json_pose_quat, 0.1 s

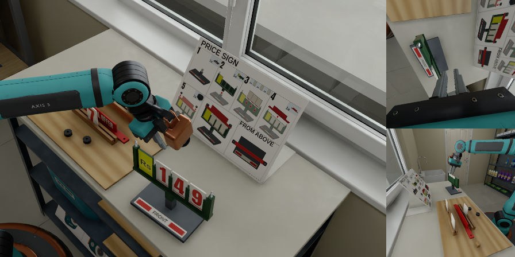R 508 -340 1093, 29 -23 -93, 96 6 28, 17. Camera -49 -855 1954, 54 42 -73, 66 -75 6
{"arm": {"position": [0.508, -0.340, 1.093], "rotation": [0.188, 0.686, 0.703, 0.018], "gripper": 0.017}}

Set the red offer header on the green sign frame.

{"arm": {"position": [0.520, -0.272, 1.083], "rotation": [0.197, 0.688, 0.697, 0.049]}}
